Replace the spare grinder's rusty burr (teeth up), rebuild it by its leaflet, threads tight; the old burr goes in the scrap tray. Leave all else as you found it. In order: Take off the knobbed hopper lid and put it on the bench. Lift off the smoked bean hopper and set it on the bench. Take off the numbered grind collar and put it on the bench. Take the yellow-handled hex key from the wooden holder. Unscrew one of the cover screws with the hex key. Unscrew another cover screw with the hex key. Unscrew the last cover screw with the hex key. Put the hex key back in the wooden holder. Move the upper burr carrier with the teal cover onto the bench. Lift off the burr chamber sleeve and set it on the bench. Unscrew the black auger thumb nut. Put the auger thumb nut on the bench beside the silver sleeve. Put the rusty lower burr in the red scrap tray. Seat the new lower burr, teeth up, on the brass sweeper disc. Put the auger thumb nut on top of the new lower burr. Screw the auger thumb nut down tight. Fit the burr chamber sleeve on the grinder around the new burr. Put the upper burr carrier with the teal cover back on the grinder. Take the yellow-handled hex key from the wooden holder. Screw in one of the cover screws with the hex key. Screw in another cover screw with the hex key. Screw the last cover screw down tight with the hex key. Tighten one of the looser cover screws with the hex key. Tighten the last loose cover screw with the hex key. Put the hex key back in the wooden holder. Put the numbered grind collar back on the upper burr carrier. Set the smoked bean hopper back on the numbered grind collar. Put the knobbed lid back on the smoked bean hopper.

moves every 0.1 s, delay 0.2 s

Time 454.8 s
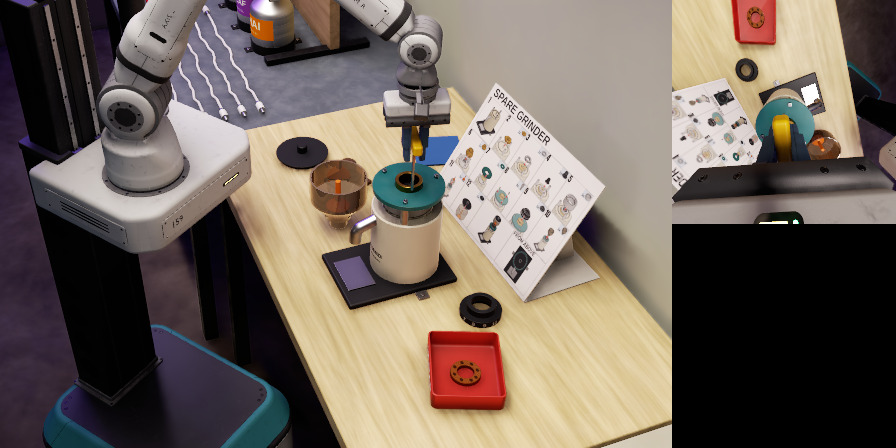C540 R539762605500600500402500480016e461654614

R506500508500444500500
R506500508500444500500
R506499508500444500500
R506500508500445500500
R506500508500445500500
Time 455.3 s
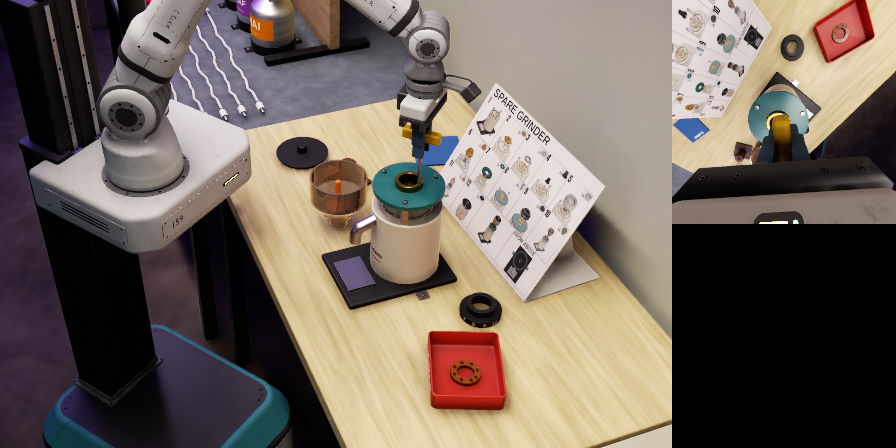C540 R542762609500600500466500406016e463655616

R506499508499444500500
R506499508499444500500
R506500508500445500500
R506500507500445500500
R506500507500444500500
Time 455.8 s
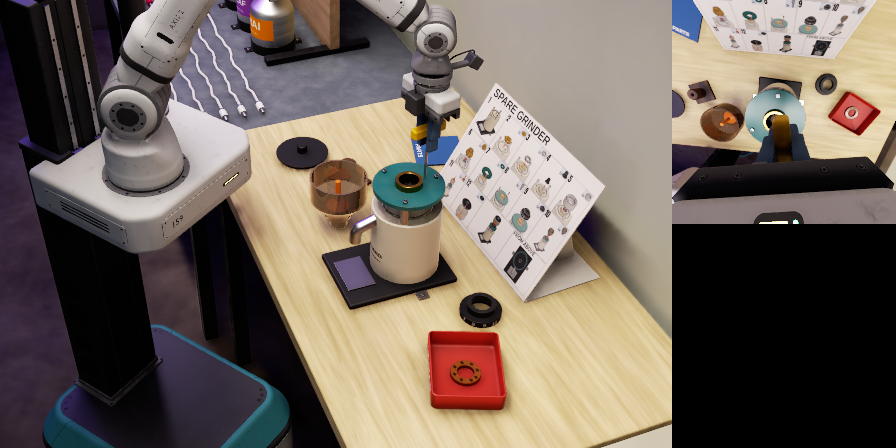C540 R546762613500600499563500422016e466656618

R506500508500444500500
R506500509500444500500
R506500508499445500500
R506499508499445500500
R505500507500448500500
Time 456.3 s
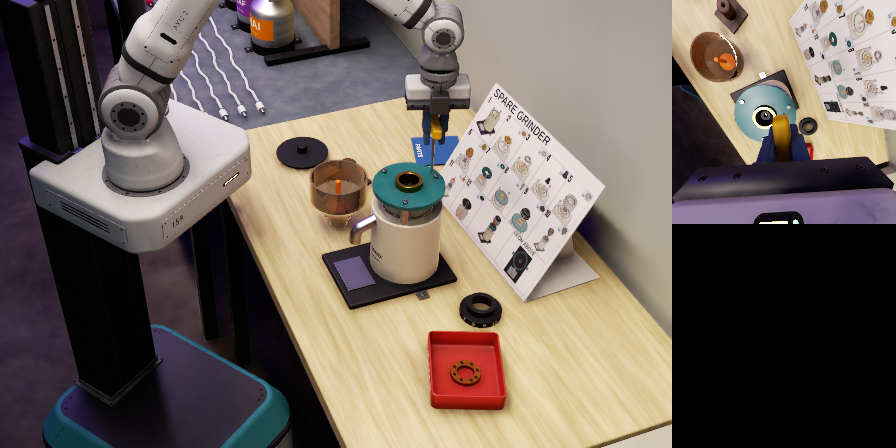C540 R549763618500600500599500514016e468658619

R504504505500463500500
R503506503500480500500
R501504501500491500500
R500501500
hold
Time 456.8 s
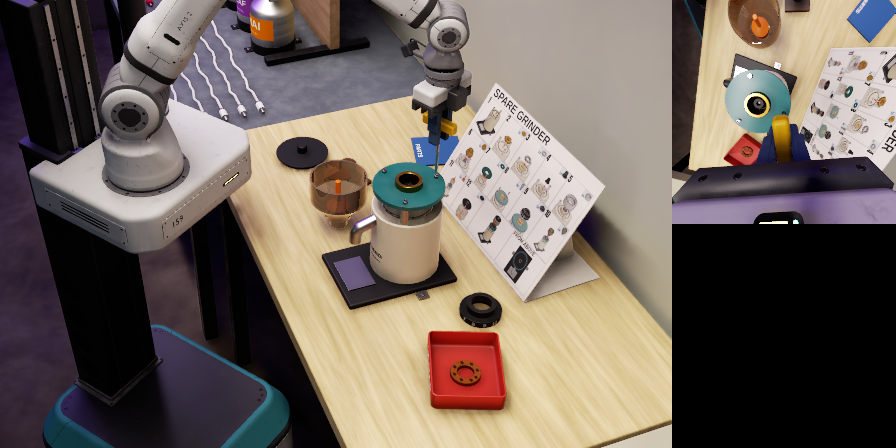C540 R551764620500600499568500573016e471660621

hold
hold
R500501499
R500502498
R500504498
R500506500
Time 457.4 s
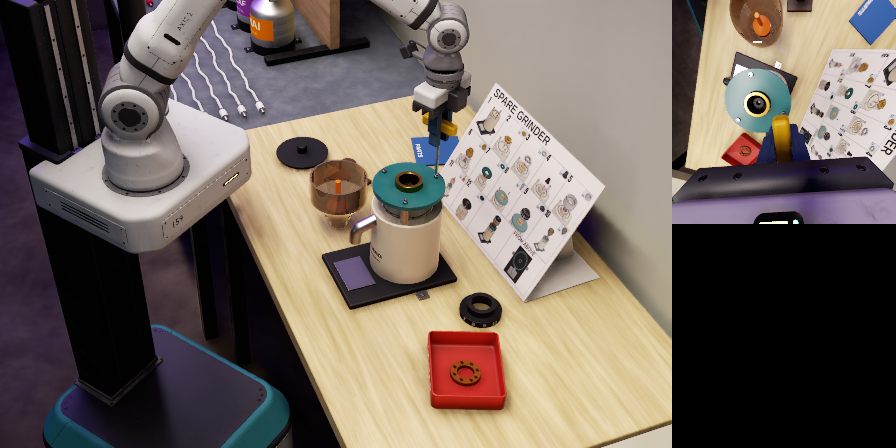C540 R551765620500600500568500574016e471660620

hold
R500502500
hold
hold
R500502500500523500500
R500502500500546500500
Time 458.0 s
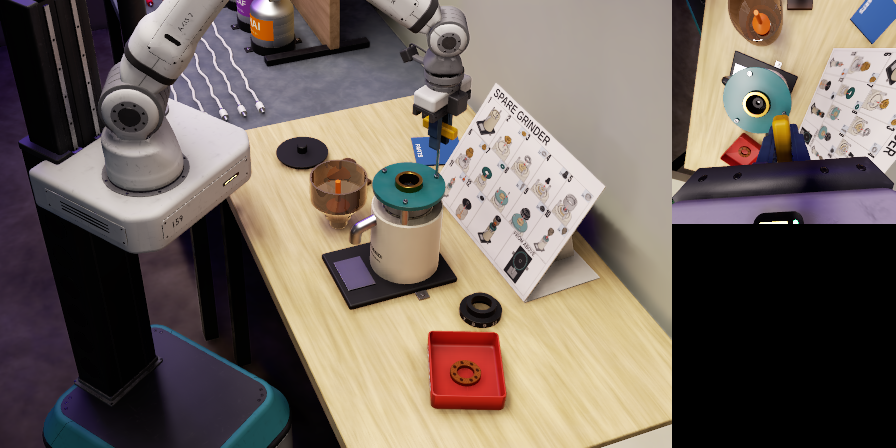C540 R551766620500600500568500574016e471660620

R500502500500555500500
R500502500500556500500
R500502500500557500500
R500502500500557500500
R500502500500557500500
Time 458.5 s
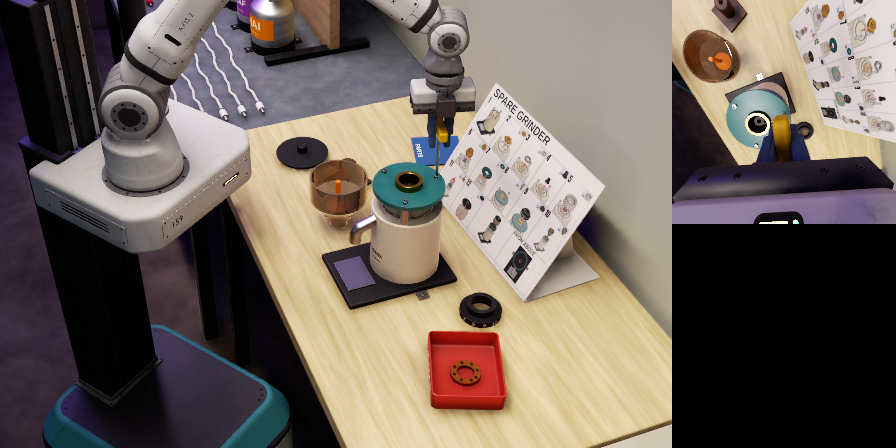C540 R551766620500600499600500499016e471660620

R500502500501555500500
R500502500500548500500
R500502500500539500500
R500502500500535500500
R500502500500534500500
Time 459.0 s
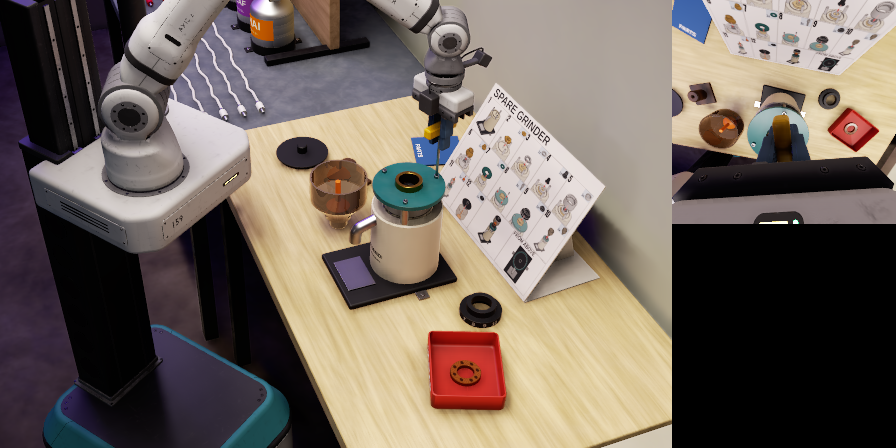C540 R552766620500600499558500418016e472660620

R500502500500534500500
R500502500500534500500
R500502500500534500500
R500502500500534500500
R500502500500535500500
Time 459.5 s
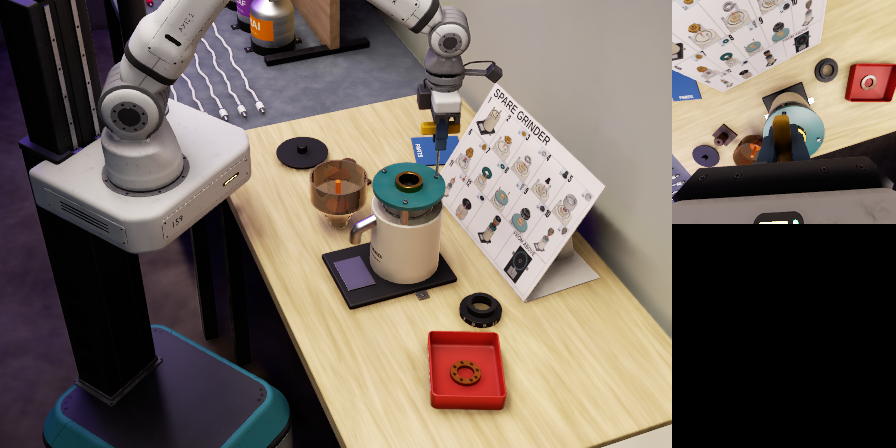C540 R552766620500600500495500400016e472661620

R500502499500535500500
R500502499500534500500
R500502500500534500500
R500502500500535500500
R500502500499535500500
